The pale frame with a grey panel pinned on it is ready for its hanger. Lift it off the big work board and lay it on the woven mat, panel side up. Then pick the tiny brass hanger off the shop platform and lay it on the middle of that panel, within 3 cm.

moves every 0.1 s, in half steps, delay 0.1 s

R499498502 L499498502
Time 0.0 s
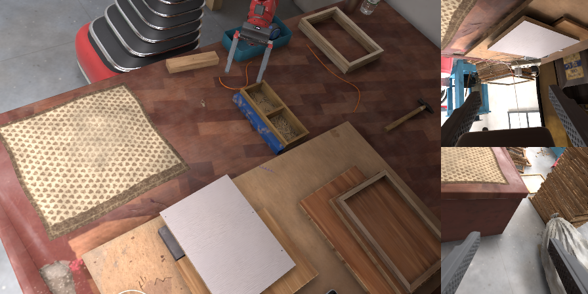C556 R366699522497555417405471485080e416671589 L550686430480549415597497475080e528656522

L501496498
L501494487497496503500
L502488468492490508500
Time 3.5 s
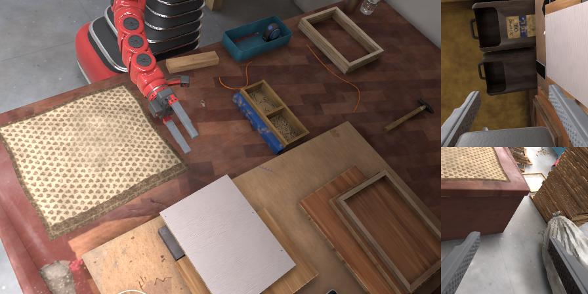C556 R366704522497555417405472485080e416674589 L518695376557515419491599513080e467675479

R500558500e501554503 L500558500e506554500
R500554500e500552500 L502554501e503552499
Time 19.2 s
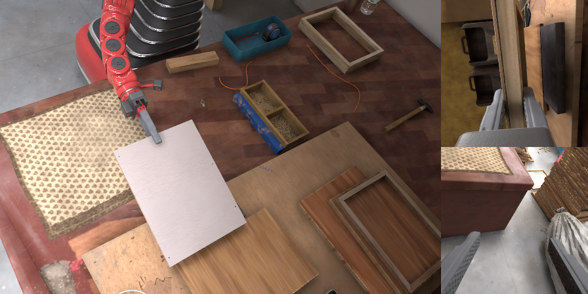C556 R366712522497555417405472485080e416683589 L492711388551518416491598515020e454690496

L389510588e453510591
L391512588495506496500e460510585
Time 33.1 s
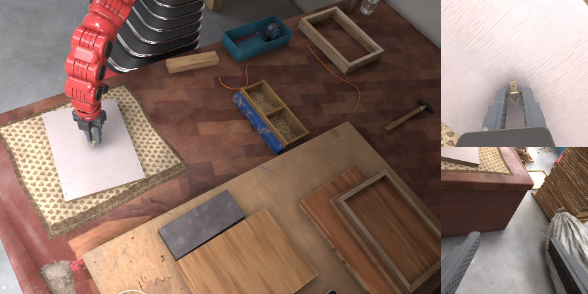C556 R366712522497555417405472485080e416683589 L448752408501600500403501525017e460658450

L495512496
L498506499
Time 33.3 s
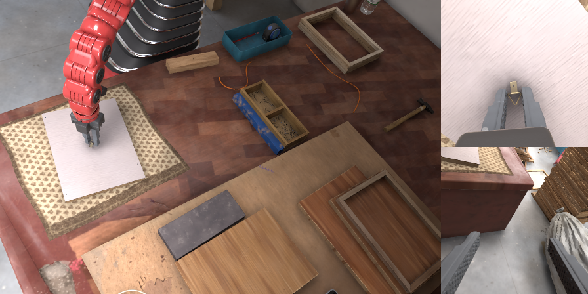C556 R366712522497555417405472485080e416683589 L447754407500600500403500525017e460658448

hold
hold
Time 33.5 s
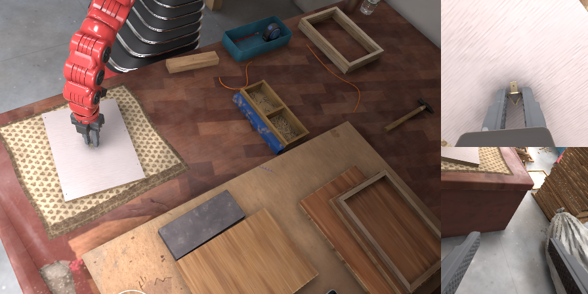C556 R366712522497555417405472485080e416683589 L447755407500600500403500525017e460658447

L502498501
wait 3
L501496503500500500519
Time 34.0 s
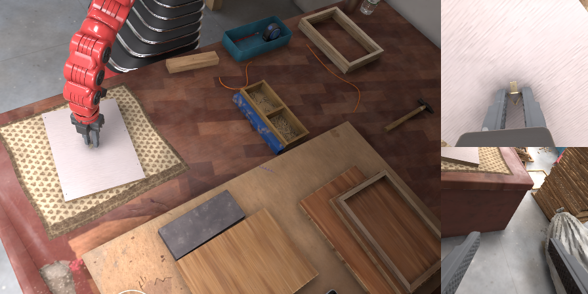C556 R366712522497555417405472485080e416683589 L447755407500600500403500525017e460659447

hold
hold
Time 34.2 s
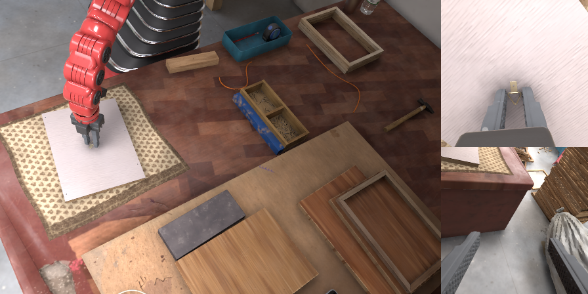C556 R366712522497555417405472485080e416683589 L447755407500600500403500525033e460659447

hold
L500496500
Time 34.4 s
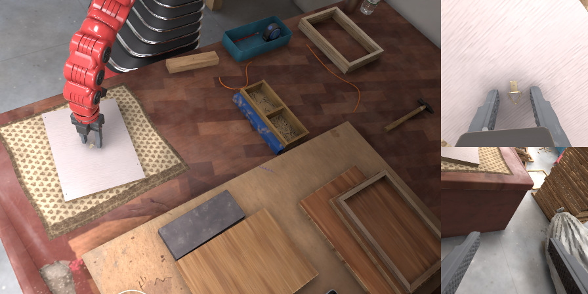C556 R366712522497555417405472485080e416683589 L447755407500600500403500525036e460659447

L500490500
L499480502
L501468503
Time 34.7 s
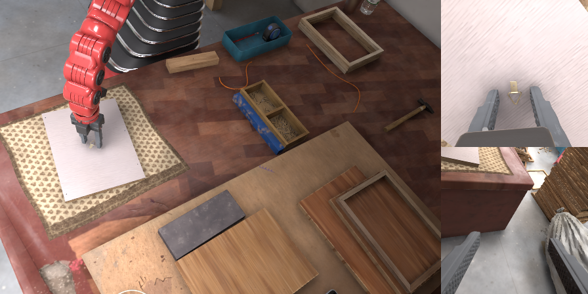C556 R366712522497555417405472485080e416683589 L447754407500600500403500525036e460658447

L498456504500500500509e502482512
L499448502
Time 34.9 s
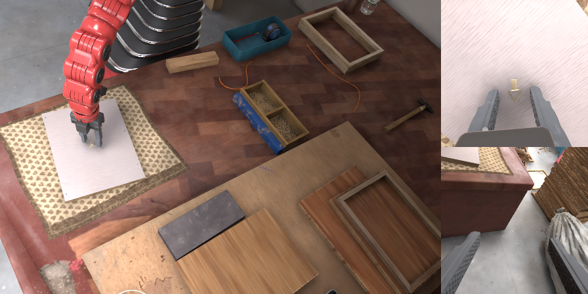C556 R366712522497555417405472485080e416683589 L447751407500600500403500525036e460657449

L502448501500500500514
L502456501
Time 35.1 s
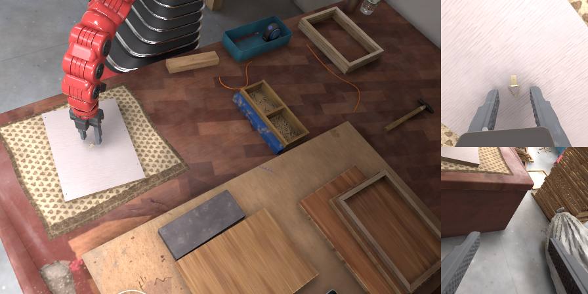C556 R366712522497555417405472485080e416683589 L447747407500600500403500525049e460655450

L501470503
L499482502
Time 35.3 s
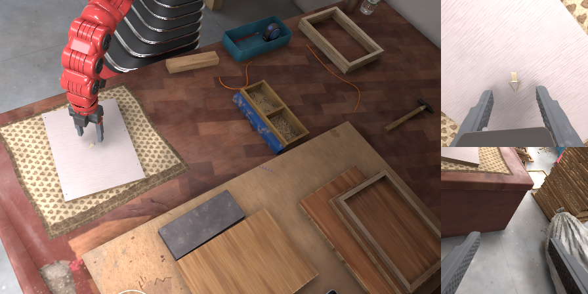C556 R366712522497555417405472485080e416683589 L447744407500600500403500525050e460654450

hold
hold
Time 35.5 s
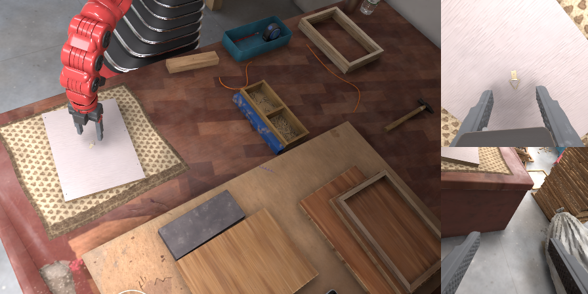C556 R366712522497555417405472485080e416683589 L447742407500600500403500525050e460653451

hold
hold
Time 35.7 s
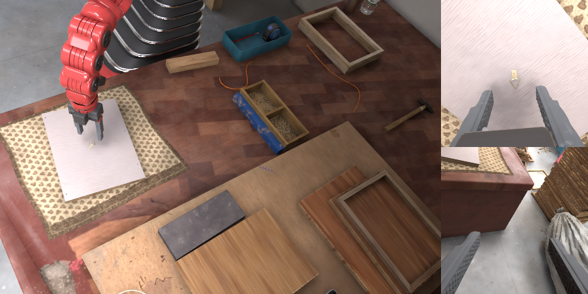C556 R366712522497555417405472485080e416683589 L447742407500600500403500525050e460653451

hold
L500496504
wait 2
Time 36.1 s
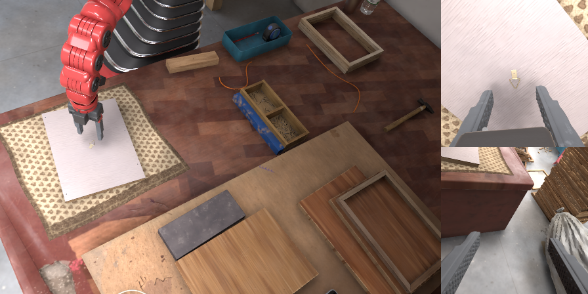C556 R366712522497555417405472485080e416683589 L447742407500600500403500525050e460653451

hold
hold
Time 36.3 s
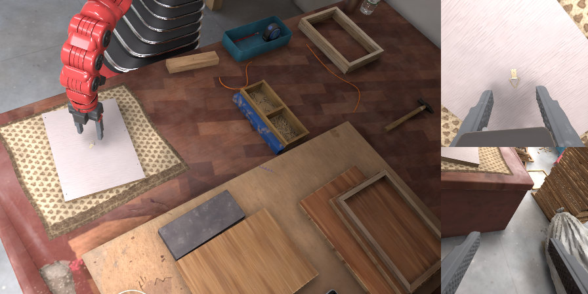C556 R366712522497555417405472485080e416683589 L447742407500600500403500525050e460653451

hold
hold
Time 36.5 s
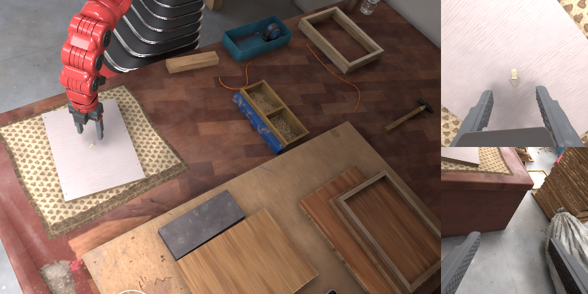C556 R366712522497555417405472485080e416683589 L447742407500600500403500525050e460653451

hold
hold
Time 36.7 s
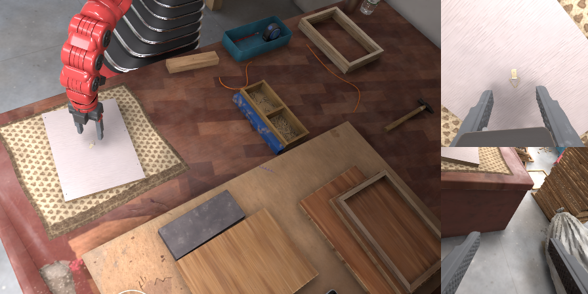C556 R366712522497555417405472485080e416683589 L447742407500600500403500525050e460653451

hold
hold
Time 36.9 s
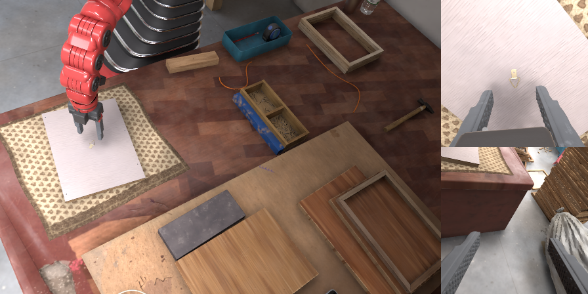C556 R366712522497555417405472485080e416683589 L447742407500600500403500525050e460653451

done
